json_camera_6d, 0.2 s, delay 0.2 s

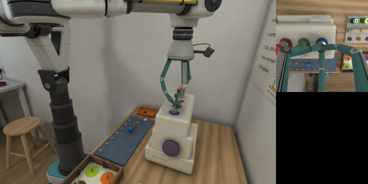R 134 29 523, -1 93 37, -81 21 -55, 12, tips 0 -11 198, 11 7 199, -12 6 199. Base. Camera 500, 1 -93 -36
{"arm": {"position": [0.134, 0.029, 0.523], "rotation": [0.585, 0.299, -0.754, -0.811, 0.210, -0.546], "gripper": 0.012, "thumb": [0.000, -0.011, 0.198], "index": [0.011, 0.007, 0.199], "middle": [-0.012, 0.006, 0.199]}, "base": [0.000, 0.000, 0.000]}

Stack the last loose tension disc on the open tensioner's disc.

{"arm": {"position": [0.135, 0.052, 0.532], "rotation": [0.585, 0.300, -0.753, -0.811, 0.210, -0.546], "gripper": 0.000, "thumb": [0.000, 0.001, 0.193], "index": [-0.007, -0.004, 0.191], "middle": [0.007, -0.004, 0.191]}, "base": [0.000, 0.000, 0.000]}
